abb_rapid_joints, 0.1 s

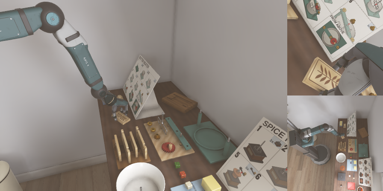R joints -3 75 89 -21 0, 645 50 846, 0 0 -100, 100 5 0, 36, tips 15 8 124, 15 73 125, 6 45 63. Torso joints 848. Base. Camera 282 -715 1456, 49 72 -50, 82 -57 -2
MoveAbsJ [-3.3,75.0,88.7,-21.0,0.5], vmax, fine, tool0;
g_MoveTo 35.7;
Set_thumb [15.2,8.2,124.3];
Set_index [15.0,72.9,125.4];
Set_middle [6.4,44.9,63.2];
Set_torso [848.5];
Set_base [0.0,0.0,0.0];

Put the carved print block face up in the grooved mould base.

MoveAbsJ [-3.4,66.8,94.8,-18.6,-0.7], vmax, fine, tool0;
g_MoveTo 20.6;
Set_thumb [15.8,20.2,123.6];
Set_index [16.3,60.8,123.3];
Set_middle [6.4,44.9,64.0];
